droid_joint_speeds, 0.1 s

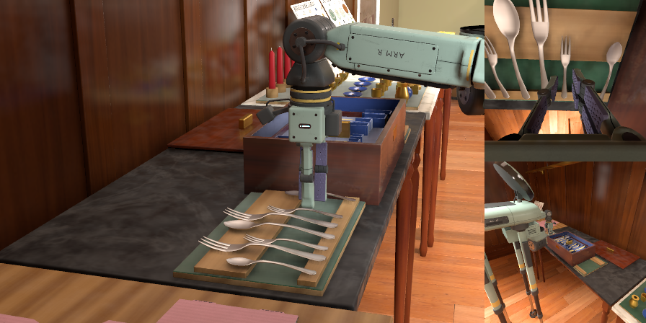R joints -109 100 78 115 75 96 -9, 500 329 835, 0 0 -100, 2 -100 0, 25. Torso joints 543. Base. Camera 265 1359 1197, 31 -91 -28, -95 -31 -2

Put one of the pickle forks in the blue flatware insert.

[0.00, -0.05, 0.09, 0.03, 0.09, -0.06, -0.01, 0.79, 0.000, 0.000, 0.000, 0.00]
